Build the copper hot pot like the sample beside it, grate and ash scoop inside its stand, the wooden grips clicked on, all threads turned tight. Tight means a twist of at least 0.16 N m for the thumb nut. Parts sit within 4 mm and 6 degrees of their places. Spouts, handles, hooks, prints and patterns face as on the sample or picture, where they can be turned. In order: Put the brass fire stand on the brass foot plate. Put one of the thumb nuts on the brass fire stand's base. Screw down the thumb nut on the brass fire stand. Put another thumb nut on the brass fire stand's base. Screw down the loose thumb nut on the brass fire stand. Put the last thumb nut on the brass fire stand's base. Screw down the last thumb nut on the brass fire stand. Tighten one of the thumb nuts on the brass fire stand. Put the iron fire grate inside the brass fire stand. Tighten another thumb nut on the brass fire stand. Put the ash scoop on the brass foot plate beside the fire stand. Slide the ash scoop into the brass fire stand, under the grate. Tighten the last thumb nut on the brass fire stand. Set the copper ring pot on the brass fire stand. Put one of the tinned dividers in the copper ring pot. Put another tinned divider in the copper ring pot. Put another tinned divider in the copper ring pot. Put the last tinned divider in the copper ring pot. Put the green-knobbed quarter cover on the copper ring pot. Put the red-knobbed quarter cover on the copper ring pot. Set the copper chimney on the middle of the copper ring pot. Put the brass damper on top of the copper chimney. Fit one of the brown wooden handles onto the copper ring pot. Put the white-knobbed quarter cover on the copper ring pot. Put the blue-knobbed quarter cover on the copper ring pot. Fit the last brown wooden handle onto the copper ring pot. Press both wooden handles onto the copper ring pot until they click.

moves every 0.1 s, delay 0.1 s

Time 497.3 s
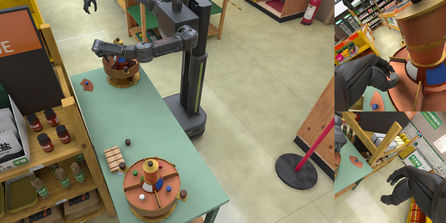C548 R381703666500600499423500437037t513514605i520564606m505564605r491534555l482533550e443693731 L411750596516598512544503410013t511474604i520447605m505450605r492464547l482465543e479698540

L506503501497500509500t502492498i499508497
hold
hold
hold
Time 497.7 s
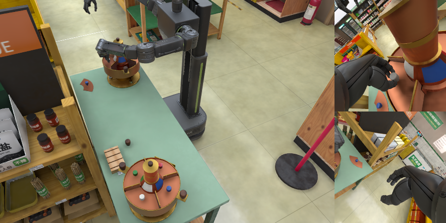C548 R382703666500600499423500437037t513514605i520564606m505564605r491534555l482533550e443693731 L411751596509599509544504410013t512475604i520447605m505450605r492464547l482465543e481697538

L501499499
Lt501496499i499503499m500501500
Lt500501500i500499500m500499500
hold
Lt500502500i500499500m500498500
Lt500502500i500498500m500498500
Lt500503500i500497500m500496500
Lt501504500i500496500m500493500r500500501l501501502
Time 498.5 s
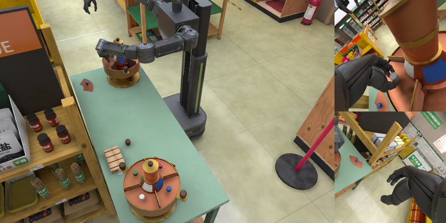C548 R382703666500600499423500437037t513514605i520564606m505564605r491534555l482533550e443693731 L411751596509599509544504410019t511477604i520444605m505448605r492464547l482465543e481697537

Lr500503503l501501504
Lm500496500r500503504l501502504
Lr500501505l500501502
Lr500500504l500500501
